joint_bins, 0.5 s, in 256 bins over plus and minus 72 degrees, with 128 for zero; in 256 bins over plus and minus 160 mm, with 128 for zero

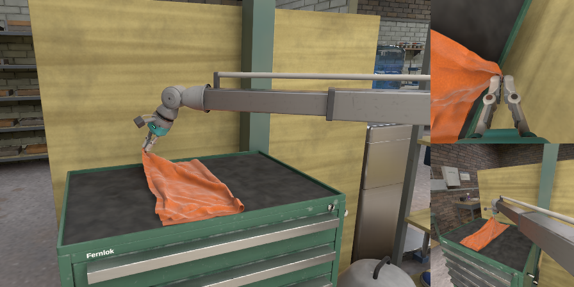R joints -37 309 311 0 -57 105, 1013 727 1034, 44 33 -84, 80 28 53, 3. Torso joints 698. Camera 56 1113 1306, 80 -55 -25, -56 -83 0

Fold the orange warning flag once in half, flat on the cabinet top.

128 128 128 128 128 128 23 101
